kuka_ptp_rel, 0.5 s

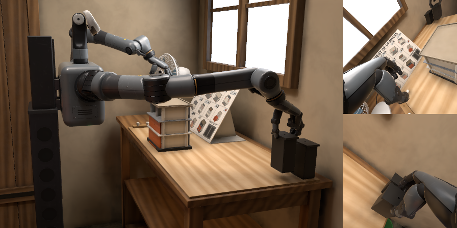R joints 66 75 -55 54 93 -59 -7, 684 -578 923, 0 0 -100, 100 -2 0, 48, tips 17 13 124, 26 77 125, 6 77 124, -13 41 60. L joints 3 130 22 137 114 -44 35, 461 170 1019, 0 0 -100, -91 42 0, 50, tips 17 -13 123, 27 -80 124, 6 -80 124, -13 -40 67. Torso joints 514. Base. Camera -108 -1633 1262, 32 92 -21, 94 -33 1

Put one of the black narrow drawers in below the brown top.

R: PTP_REL {A1 1.37, A2 -0.09, A3 0.41, A4 -0.71, A5 -0.44, A6 -1.59, A7 -0.17}
R: GRIP(32.9)
R: SET_ring({ring_x 0.0, ring_y 1.0, ring_z -1.9})
L: PTP_REL {A1 0.15, A2 -0.14, A3 -0.12, A4 0.06, A5 -0.07, A6 -0.08, A7 0.01}
L: GRIP(50.5)
